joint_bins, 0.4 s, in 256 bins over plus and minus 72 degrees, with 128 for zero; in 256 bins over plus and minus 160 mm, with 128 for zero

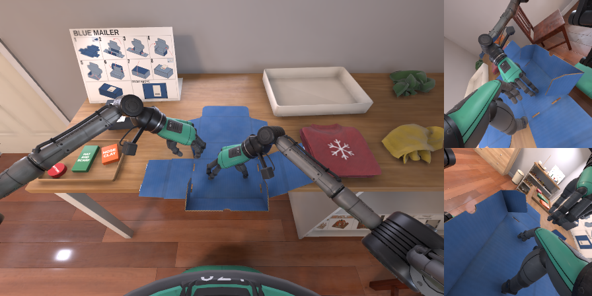R joints 30 23 -43 86 66 -69 -59, 428 -20 15, 2 3 -100, 0 100 3, 96, tips 15 -12 122, 24 106 124, 6 107 126, -10 40 66, -21 39 60. L joints 43 44 -51 97 86 -65 -60, 455 105 105, 11 -4 -99, 3 100 -4, 37, tips 15 -21 124, 23 -73 125, 6 -73 125, -10 -41 66, -21 -39 60. Torso joints 317. Base. Head 0 49. Camera 98 0 586, 62 0 -79, 0 -100 0

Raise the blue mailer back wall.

128 128 128 129 128 128 128 234 128 128 128 128 128 128 128 128 128 128 128 128 128 128 128 146 104 126 82 127 120 109 98 128 128 128 128 128 128 128 128 128 128 128 128 128 128 128 128 128 128 128 128 128
